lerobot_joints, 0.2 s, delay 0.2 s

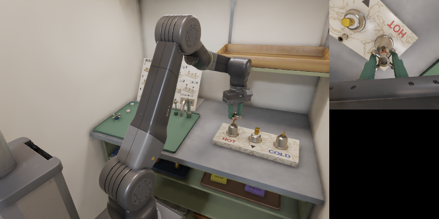R joints 5 42 68 0 70 -54, 626 -110 131, 0 0 -100, -76 65 0, 31. Torso joints 438. Camera -201 -345 609, 70 53 -47, 58 -81 -6
{"j1.pos": 4.5, "j2.pos": 41.6, "j3.pos": 67.9, "j4.pos": 0.1, "j5.pos": 70.3, "j6.pos": -54.2, "grip.pos": 28, "t1.pos": 438.2}

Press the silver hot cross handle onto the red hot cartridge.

{"j1.pos": 4.2, "j2.pos": 42.2, "j3.pos": 68.3, "j4.pos": -0.4, "j5.pos": 69.3, "j6.pos": -53.7, "grip.pos": 18, "t1.pos": 438.2}
